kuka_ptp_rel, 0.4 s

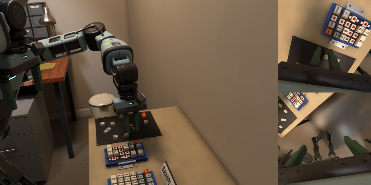R joints 150 32 -81 118 -56 99 -89, 351 -101 282, 0 0 -100, 0 -100 0, 110. L joints 135 27 -114 88 -77 67 -1, 576 126 51, 6 -9 -99, -85 -52 0, 22. Torso joints 349. Base. Camera 802 -652 546, -22 89 -40, 98 21 -6

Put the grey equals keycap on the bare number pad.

R: PTP_REL {A1 -0.05, A2 0.11, A3 -0.01, A4 0.06, A5 -0.03, A6 -0.01, A7 -0.06}
L: PTP_REL {A1 0.08, A2 7.85, A3 -1.92, A4 5.10, A5 -2.84, A6 -1.48, A7 4.11}
